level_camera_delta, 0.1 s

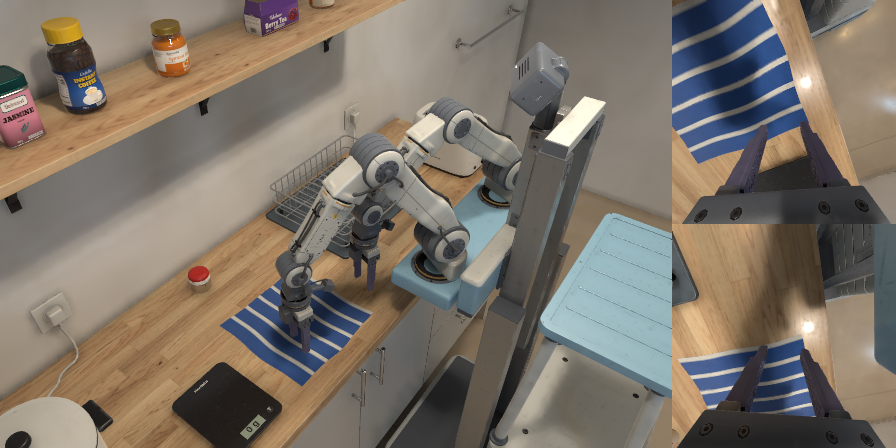R 66 1076 1052, 0 100 0, 55 0 -84, 48. L -98 1078 850, 0 100 0, 55 0 -83, 47. Camera 1180, -1 64 77, 100 1 0

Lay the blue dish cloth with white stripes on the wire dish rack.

R480522471499489500499 L493520481500489500499
